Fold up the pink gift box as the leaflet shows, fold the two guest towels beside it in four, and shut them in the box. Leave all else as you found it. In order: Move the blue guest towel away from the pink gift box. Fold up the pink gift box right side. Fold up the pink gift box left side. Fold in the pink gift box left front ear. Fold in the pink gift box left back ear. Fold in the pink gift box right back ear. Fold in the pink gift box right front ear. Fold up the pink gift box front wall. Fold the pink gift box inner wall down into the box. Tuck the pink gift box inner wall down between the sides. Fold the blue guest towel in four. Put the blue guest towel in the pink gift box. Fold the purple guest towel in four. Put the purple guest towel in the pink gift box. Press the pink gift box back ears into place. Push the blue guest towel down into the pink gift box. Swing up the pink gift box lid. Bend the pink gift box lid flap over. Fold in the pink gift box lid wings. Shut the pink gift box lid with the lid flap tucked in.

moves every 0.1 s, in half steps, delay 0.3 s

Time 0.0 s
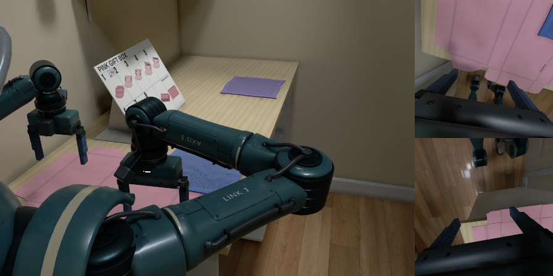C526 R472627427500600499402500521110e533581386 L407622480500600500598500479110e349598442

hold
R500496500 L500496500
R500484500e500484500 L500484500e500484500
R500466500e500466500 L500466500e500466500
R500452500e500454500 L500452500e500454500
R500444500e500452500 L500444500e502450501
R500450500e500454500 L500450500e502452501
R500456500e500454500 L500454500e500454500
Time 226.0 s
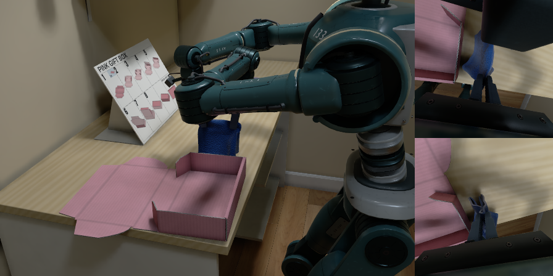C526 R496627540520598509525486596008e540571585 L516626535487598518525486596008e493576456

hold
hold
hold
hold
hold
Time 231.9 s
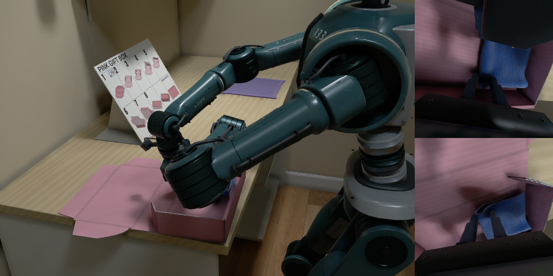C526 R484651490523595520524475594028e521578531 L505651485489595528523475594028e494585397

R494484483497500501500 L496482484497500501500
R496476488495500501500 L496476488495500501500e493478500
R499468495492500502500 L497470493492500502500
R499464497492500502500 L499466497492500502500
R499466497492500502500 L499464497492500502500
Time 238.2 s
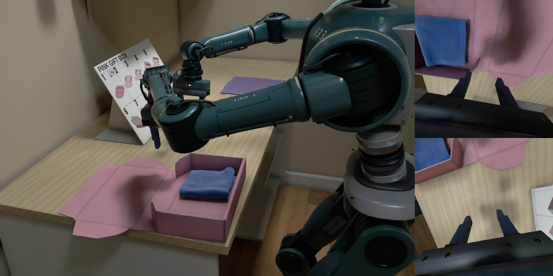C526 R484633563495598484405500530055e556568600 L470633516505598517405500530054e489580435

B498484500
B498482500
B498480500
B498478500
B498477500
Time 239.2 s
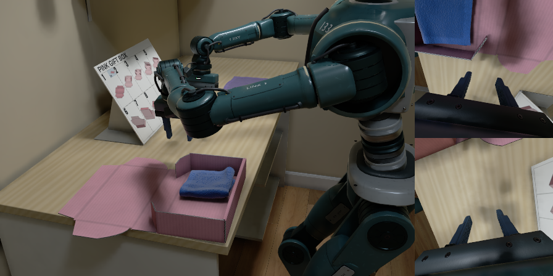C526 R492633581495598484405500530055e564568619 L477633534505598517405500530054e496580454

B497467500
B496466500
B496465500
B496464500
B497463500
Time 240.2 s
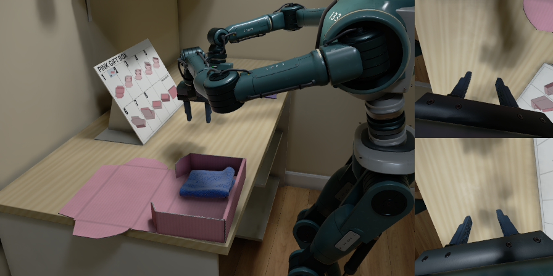C526 R506633614495598484405500530055e578568652 L491633567505598517405500530054e511580487

B496458500
B496458499
B496458499
B496458500
B496458500
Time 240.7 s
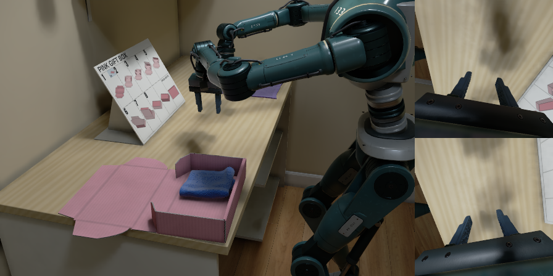C526 R514633633495598484405500530055e587568672 L500633587505598517405500530054e519580507

B495458500
B495458500
B496458500
B496458500
B496458500
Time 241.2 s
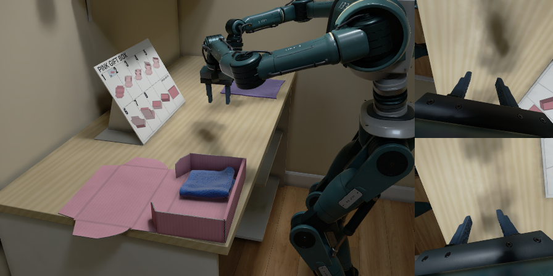C526 R523633654495598483405500530055e596568692 L509633607505598517405500530054e528580528

B496459500
B496460500
B496461500
B496461500
B496462499
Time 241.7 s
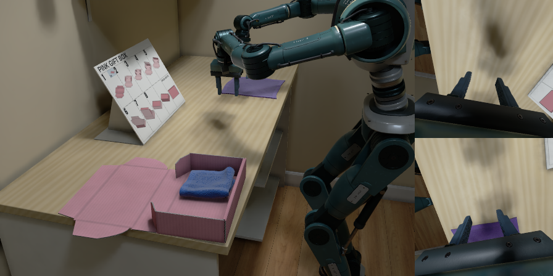C526 R532633674495598483405500530055e604568712 L517633628505598517405500530054e537580548

B496463499
B497465500
B497466500
B497467500
B497468500
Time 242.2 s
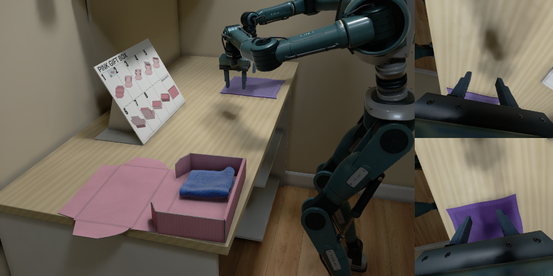C526 R540633693495598483405500531055e612568731 L525633646505598516405500531054e544580566

B497470500
B497471500
B497472500
B497474500
B498476500
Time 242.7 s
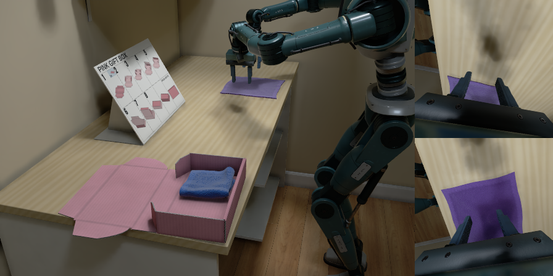C526 R547633708495598483405500531055e619568746 L532633662505598516405500531054e551580581

B498478500
B498480500
B498481500
B498483500
B499485500
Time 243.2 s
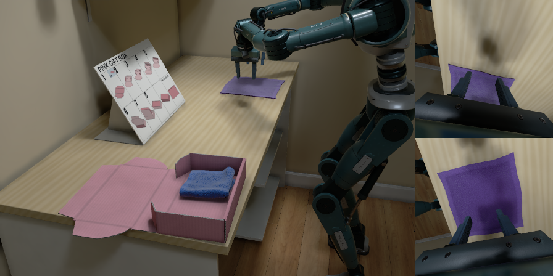C526 R552633720495598483405500531055e624568757 L537633673505598517405500531054e556580593

B499487500
B499489500
B499491500
B499493500
B499495500
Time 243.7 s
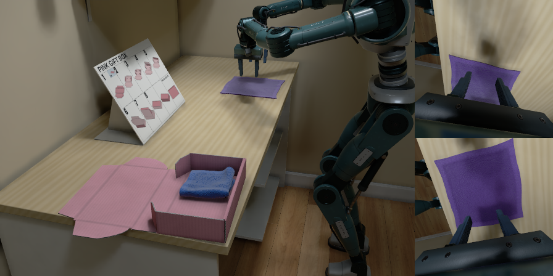C526 R555633728495598484405500531055e627568764 L540633681505598517405500531054e559580600

hold
hold
hold
R500528507 L500526507
R502556515500502500500 L500554516500502500500
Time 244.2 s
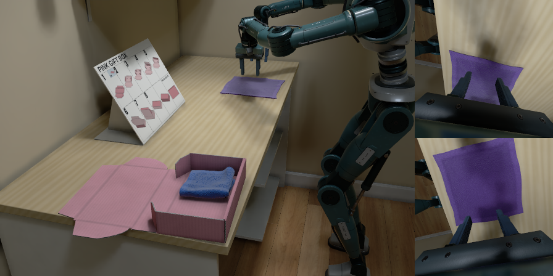C526 R556633730495598483405500531055e628568766 L541633683505598516405500531054e560580602

R504572521 L499568521
R502568520500502500500 L498566520500502500500
R503568518 L500564519
R504566516500502500500 L500562519500502500500
R503548511 L500546512
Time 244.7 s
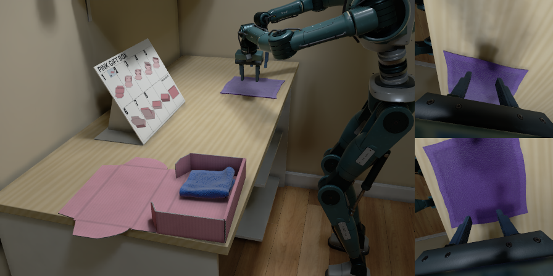C526 R557644733495598484405500532055e628574765 L541643686506598516405500531054e563585607

R501526505 L500526504
R499514502 L500514500
R500512500 L500512500
hold
L498504499
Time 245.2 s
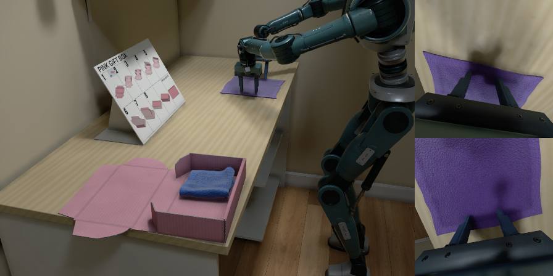C526 R557656736495598484405500533055e628579764 L541655689506598516405500533054e566590611

hold
hold
R500504500500500500493 L500504500500500500497
hold
L500504500500500500497
hold
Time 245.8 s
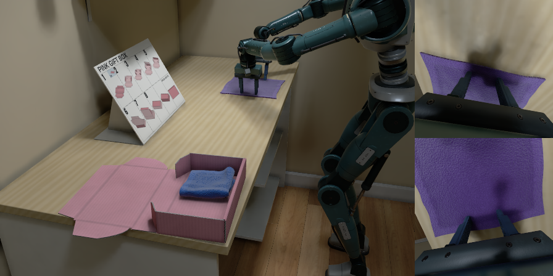C526 R557657736494599484405500533055e628579764 L541656689506598516405500533054e566590612

R500504500500500500495 L499504497500500500497
hold
L498504499500500500497
hold
R500504500500500500494 L500504500498500499497
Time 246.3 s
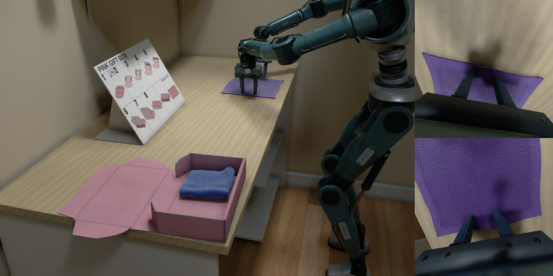C526 R557657736494599484405500532044e628579764 L541656689505598517406500533046e566590611

hold
L498504499500500500497
hold
hold
hold
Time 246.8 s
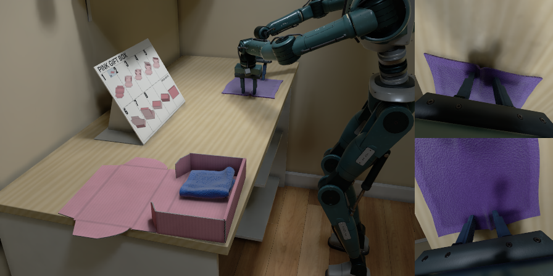C526 R557657736494599484405500532038e628579764 L541656690506599516406500533038e566590612

R500504500500500500494 L501504498500498500497
hold
L498504499498500499497
hold
hold
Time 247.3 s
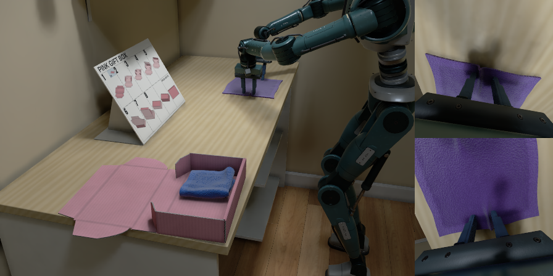C526 R557657736494599484405500532033e628579764 L541656690505598517405499532035e566590611

hold
R500504500498500499494 L500504500500500500497
L500504500500500500497
R500504500500500500500 L501504498500500500497
hold
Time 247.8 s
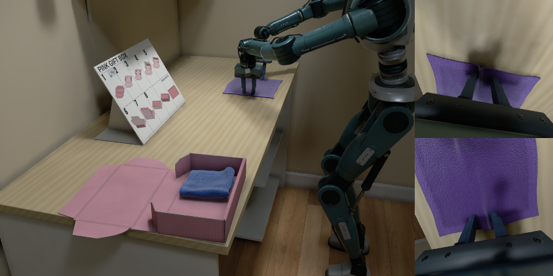C526 R557657736494598484405500532031e628579764 L541656690506599516405500533029e566590612

hold
L498504499
R500504500500500500495 L498504499500500500497
hold
L499504497500500500497
hold
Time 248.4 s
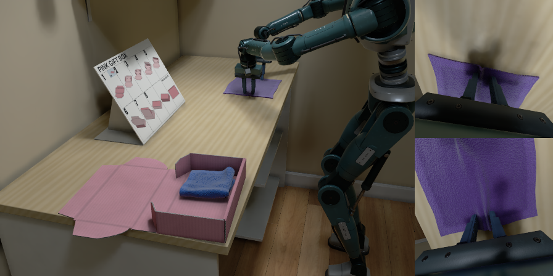C526 R557657736494598484405500532027e628579764 L541656690505598516405500533024e566590611

hold
hold
hold
hold
R502504501500500500494 L498504499498500499497
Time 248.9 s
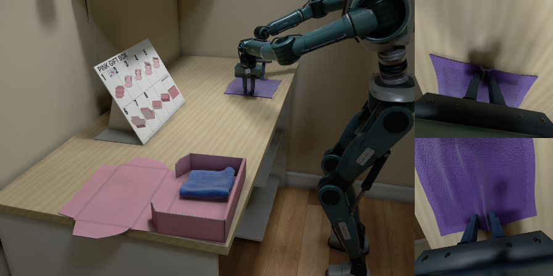C526 R557657736494598484405500532022e628579764 L541656690505598517406499533021e566590611

L498504499498500499497
L501504498498500499497
R500504500
hold
hold
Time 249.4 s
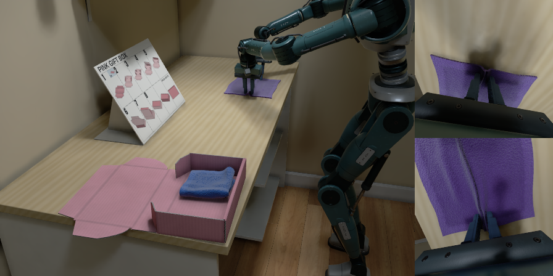C526 R557657736494598484405499532016e628579764 L541656690506598516406500533016e566590612

R500504500501500498494 L498504499500500500497
hold
L500504500500500500497
L501504498
hold
hold
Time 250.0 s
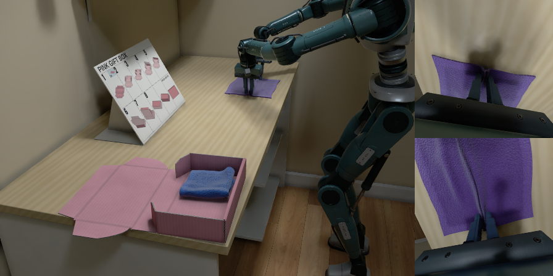C526 R557657736494599484405500532011e628579764 L541656690505598517406500533011e566590611

R502504501500500500497 L498504499498500499497
R502504501500500500497
hold
R500504500
L501504498500498500497
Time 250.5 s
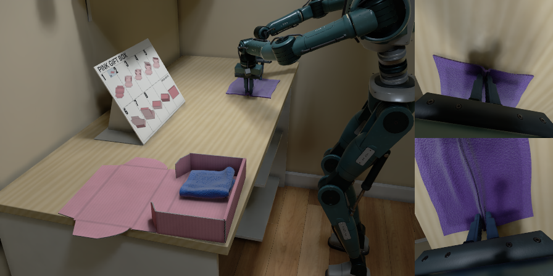C526 R557657736494599484405500532008e628579764 L541656690506598516406500533008e566590612

Le497496498
hold
hold
hold
hold
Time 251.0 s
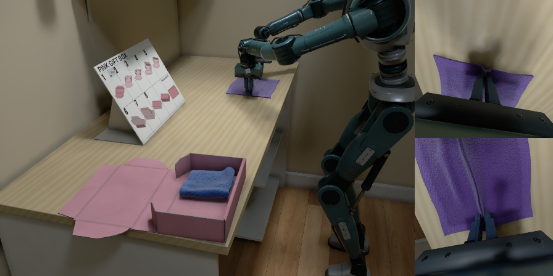C526 R557657736494599484405500532008e628579764 L541656690505598517405499532007e565589611

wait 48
R497494498 L495494497
R495484497 L491486495
R491476495 L490478494
R490474494 L491474495
R485468491 L485468491
R479464488 L478464487
